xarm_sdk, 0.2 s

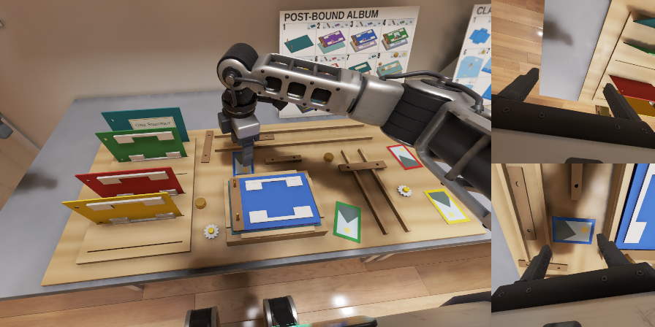R 468 -41 74, 0 0 -100, -97 -23 0, 78. L 434 435 215, 0 0 -100, -1 -100 0, 110. Base. Head -7 52. Camera 115 -9 464, 61 -8 -79, -12 -99 0
right.set_servo_cartesian([467.7, -40.9, 73.7, -179.7, -0.1, -76.8])
right.set_gripper_position(599)
left.set_servo_cartesian([433.8, 434.5, 214.9, 179.9, 0.2, -0.8])
left.set_gripper_position(850)
base.move(0.0, 0.0, 0.0)
head.move(-7.0, 51.8)

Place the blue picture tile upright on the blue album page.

right.set_servo_cartesian([468.0, -41.4, 73.7, -179.9, -0.3, -59.6])
left.set_servo_cartesian([433.8, 434.6, 214.9, 179.9, 0.2, -0.8])
base.move(0.1, 0.0, 0.0)
